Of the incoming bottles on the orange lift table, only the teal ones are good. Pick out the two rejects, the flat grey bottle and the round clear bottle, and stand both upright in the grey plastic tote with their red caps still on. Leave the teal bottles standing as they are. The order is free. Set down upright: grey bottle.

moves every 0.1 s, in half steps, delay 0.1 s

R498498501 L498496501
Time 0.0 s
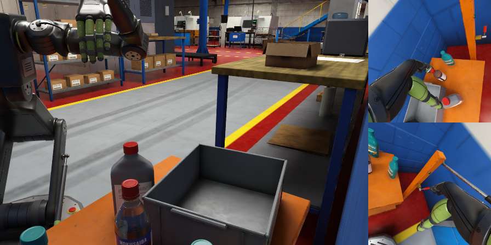C519 R359520399500600500518501402096t515488623i521606624m504606625r487607622l472604602e279479405 L446513417501600500481500598096t515512623i521394624m504394625r487393622l472396602e456513497

hold
L496498501i501500500r500511501l500502501
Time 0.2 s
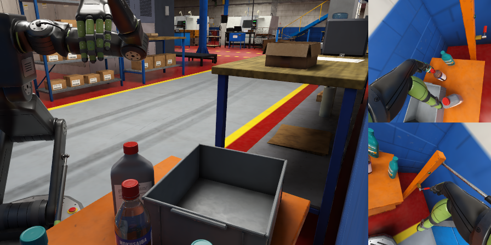C519 R359520399499600501518501402096t515488623i521606624m504606625r487607622l472604602e279479405 L446513417500600500481500598096t515512623i521394624m504394625r487393622l472396602e456513497

R497498503 Li502500500m501500500r500542494l502524507
Li502500500m502500500r502563467l506554496
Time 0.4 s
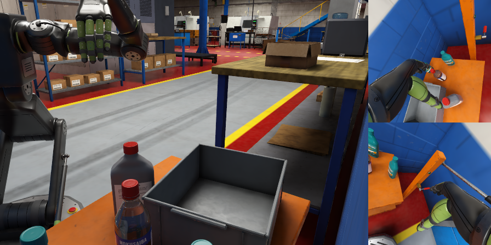C519 R359520399499600501518501402096t515488623i521606624m504606625r487607622l472604602e279479405 L446513417500600500481500598096t515512623i522395624m504394625r487401622l472398603e456513497

Lr503551448l507561468
Lr502523457l505538455
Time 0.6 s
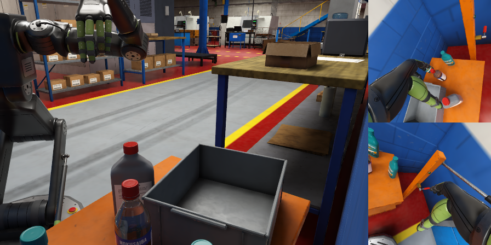C519 R359520399499600501518501402096t515488623i521606624m504606625r487607622l472604602e279479405 L445513417500600500481500598096t515512623i523394624m506394625r489457591l477450597e456513497

Ll501511465
Ll500500486
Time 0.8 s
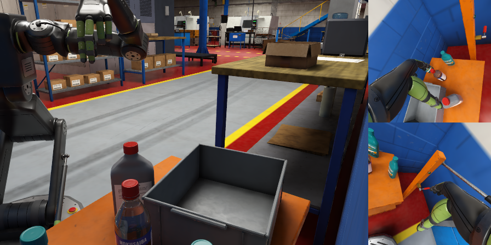C519 R359520399499600501518501402096t515488623i521606624m504606625r487607622l472604602e279479405 L445513417500600500481500598096t515512623i523394624m506394625r490460571l479462566e456513497

Lt500499500i501501500m500501500r500499495l500499494
L509498508499500503500t500488501i501515501m500512500
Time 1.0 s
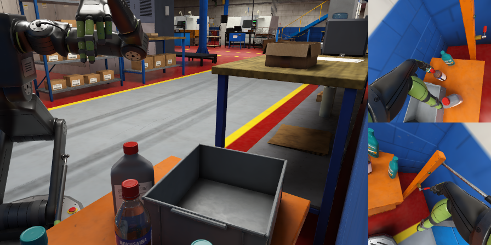C519 R359520399499600501518501402096t515488623i521606624m504606625r487607622l472604602e279479405 L445513417500600500481500598096t515512623i523395624m506394625r490460569l478462562e456513497

L524500515498500507500i500515501e498450566
L531504519499502509500t500486501i500513500m500512500
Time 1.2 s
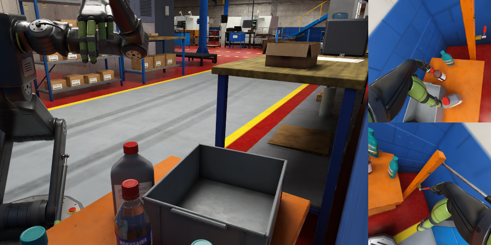C519 R359520399500600501518501402096t515488623i521606624m504606625r487607622l472604602e279479405 L447514418499600499481500598088t515505624i524404626m506401625r490460567l478461560e456512499

L529510518499502511500t500494500m500510500e475370605
L528514516497500509500t500494500i500504500m500505500e475412567
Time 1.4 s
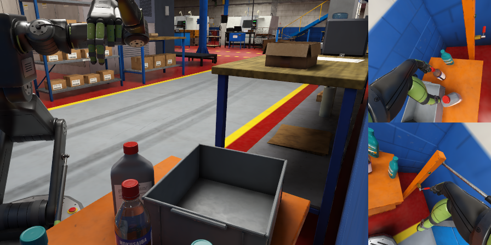C519 R359520399499600501518501402096t515488623i521606624m504606625r487607622l472604602e279479405 L451515421495600500483499598072t515497624i524412625m506409625r490460566l478461560e454495515

L528518514497498509500t500499500i500501500m501500500
L532534513497500509500t500491500i500505500m500503500r500500499l501500499
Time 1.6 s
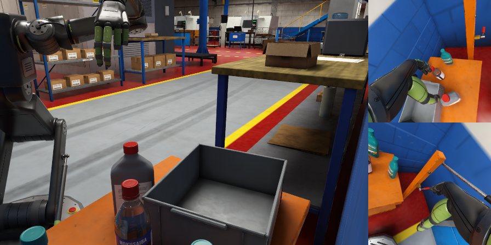C519 R359520399500600500518501402096t515488623i521606624m504606625r487607622l472604602e279479405 L453517422492600498482500598068t515495624i524413625m506411625r490460566l478461560e453491517

L537560517497500511500t500496500i500502500m500502500
L538578521497500511500t500489500i500506500m500507499r500500498l500500498
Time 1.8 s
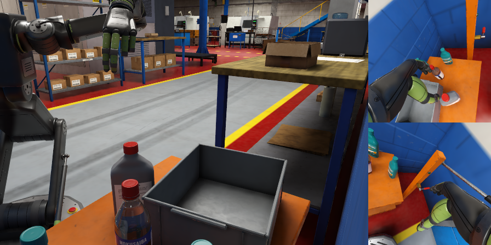C519 R359520399499600501518501402096t515488623i521606624m504606625r487607622l472604602e279479405 L458524424487599497482500598062t515491624i524416625m506413625r490460566l479461559e451490522

L533588519499500511500t500502500i500498500m500501500r500500501l500500501
L528592514499500509500r500500501l500500501
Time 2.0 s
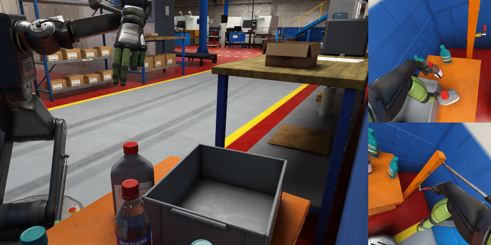C519 R359520399499600501518501402096t515488623i521606624m504606625r487607622l472604602e279479405 L461531426484599497482500598056t515488624i524417625m506415625r490460565l479461559e450489524

L525594511498500507500
L521590512500502506500m500499500
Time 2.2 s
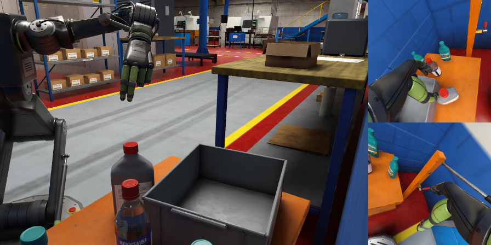C519 R359520399500600501518501402096t515488623i521606624m504606625r487607622l472604602e279479405 L464541427480598496482500598062t515491624i524414625m506414625r490460566l479461560e450490524

L518584511500502506500
L515570508499500504500t500501500
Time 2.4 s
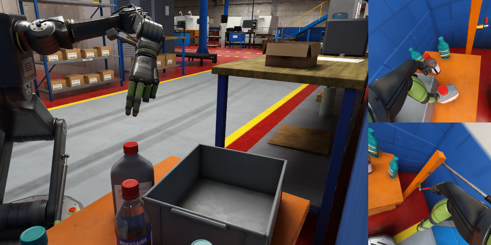C519 R359520399500600501518501402096t515488623i521606624m504606625r487607622l472604602e279479405 L467551428478597496483500599064t515492624i524414625m506414625r490460566l479461560e451492524

L510548505499500503500
L505528503
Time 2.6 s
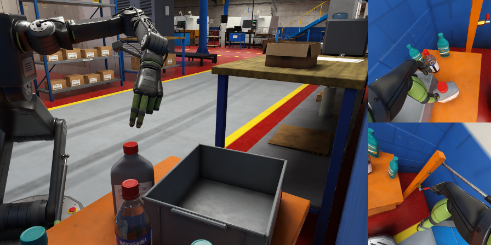C519 R359520399499600501518501402096t515488623i521606624m504606625r487607622l472604602e279479405 L469558429476597496483500599064t515492624i524414625m506414625r490460566l479461560e452494523

L501514502
hold
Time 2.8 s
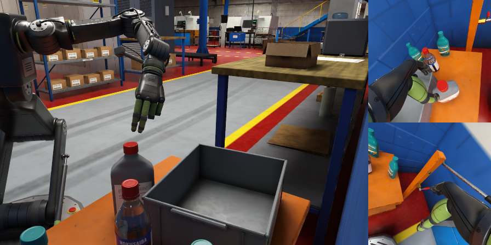C519 R359520399499600501518501402096t515488623i521606624m504606625r487607622l472604602e279479405 L469561429476597496483500599064t515493624i524414625m506414625r490460566l479461560e452495522

hold
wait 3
L496496501
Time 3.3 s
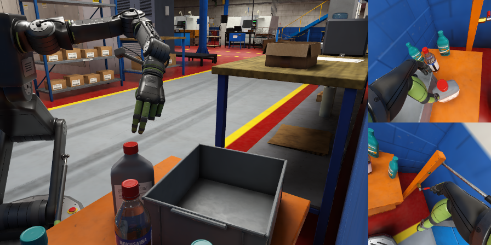C519 R359520399499600501518501402096t515488623i521606624m504606625r487607622l472604602e279479405 L469561429476597496483500599064t515493624i524414625m506414625r490460566l479461560e452495522

L496494501
hold
hold
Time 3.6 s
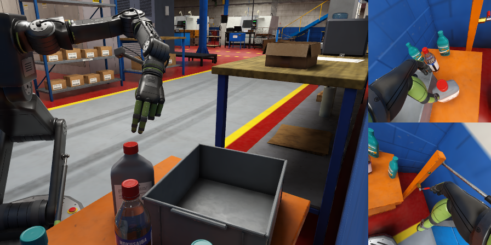C519 R359520399499600501518501402096t515488623i521606624m504606625r487607622l472604602e279479405 L469561429476597496483500599064t515493624i524414625m506414625r490460566l479461560e452495522

hold
L488522502
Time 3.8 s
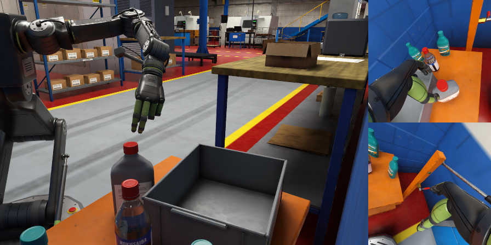C519 R359520399499600501518501402096t515488623i521606624m504606625r487607622l472604602e279479405 L469561429476597496483500599064t515493624i524414625m506414625r490460566l479461560e452495522

L479548500
L475566500
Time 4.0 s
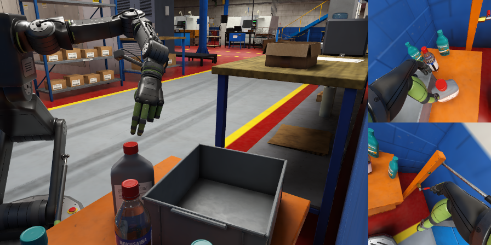C519 R359520399500600501518501402096t515488623i521606624m504606625r487607622l472604602e279479405 L468564429476597496483500599064t515493624i524414625m506414625r490460566l479461560e452495522

L477566499t500494500i500506500m500506500
L483554499t500488500i500512500m500512500
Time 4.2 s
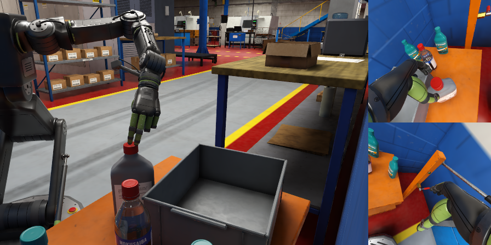C519 R359520399499600501518501402096t515488623i521606624m504606625r487607622l472604602e279479405 L466572429476597496483500599064t515493624i524414625m506414625r490460566l479461560e453496521

L487534500i500512500m500512500
L494516500500498500500t500489500i500512500m500512500
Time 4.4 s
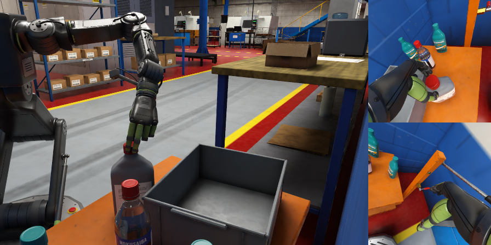C519 R359520399499600501518501402096t515488623i521606624m504606625r487607622l472604602e279479405 L464577429476597496484500599048t515485625i524422625m506422625r490460566l479461560e453498519

Lt500490500i500505500m500512500
Lt500490500i500497500m500498500
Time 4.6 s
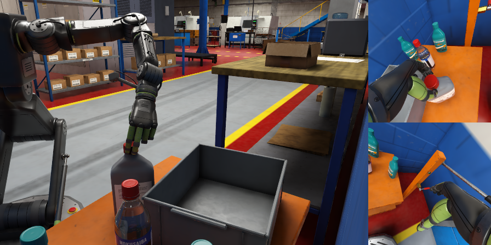C519 R359520399499600501518501402096t515488623i521606624m504606625r487607622l472604602e279479405 L464578428476597495483500598037t515480625i524428626m506428626r490460566l479461560e454498518

Lt501493498i499503499m500503498r500500499l500500499
Lt502479494i498513497m500512495r500500497l500500497
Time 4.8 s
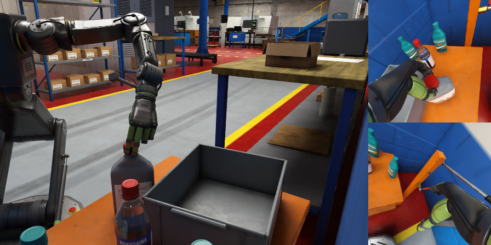C519 R359520399500600501518501402096t515488623i521606624m504606625r487607622l472604602e279479405 L464578428476597495483500598037t515478625i524425626m506426626r490460566l479461560e454498518

Lt503467487i498523494m499522492l501500497
Lt504463485i498523494m499522492r500500497
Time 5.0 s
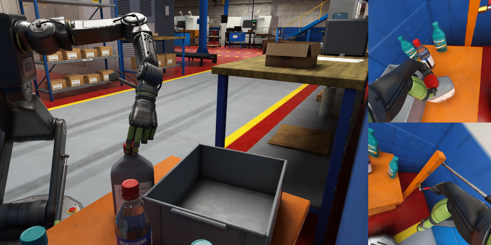C519 R359520399499600501518501402096t515488623i521606624m504606625r487607622l472604602e279479405 L464579428476597496483500599034t515477624i524428625m506428625r490460564l478461557e454498518

Lt504461484i497523493m499522492r500500497l501499497
hold
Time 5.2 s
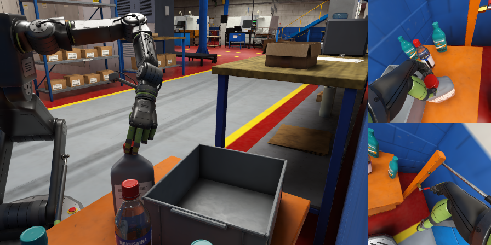C519 R359520399499600501518501402096t515488623i521606624m504606625r487607622l472604602e279479405 L464579428476597496483500599033t515477624i525429625m505429625r490460563l479461557e454498518

Lr500500497
Lr500500497l500500498
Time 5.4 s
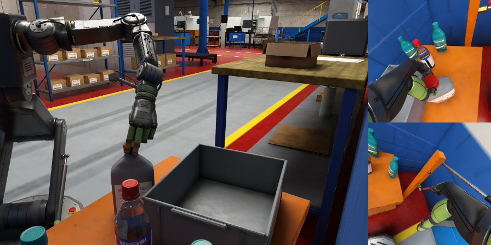C519 R359520399499600501518501402096t515488623i521606624m504606625r487607622l472604602e279479405 L464578428476597496483500599033t515477624i524429625m505429625r490460561l479460555e454498518

hold
L498494501r500499497l500499498
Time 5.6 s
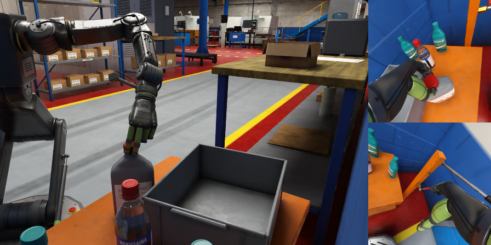C519 R359520399499600501518501402096t515488623i521606624m504606625r487607622l472604602e279479405 L464578428476597496483500599033t515477624i524429625m505429625r490460559l479460554e454498518

L499478503
L499456503t504464486i498521494m501520493l500499498
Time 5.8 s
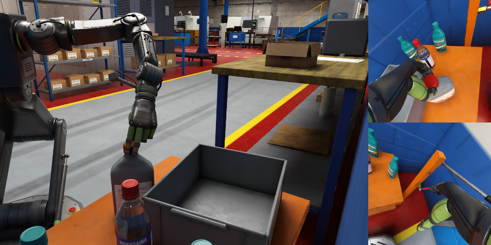C519 R359520399499600501518501402096t515488623i521606624m504606625r487607622l472604602e279479405 L464578429476597496483500599033t515477624i524429625m505429625r490459558l479459553e454498518

L499422498t504463485m501520492r500499499
L499388498t504461483i497522493m501521491l500499499
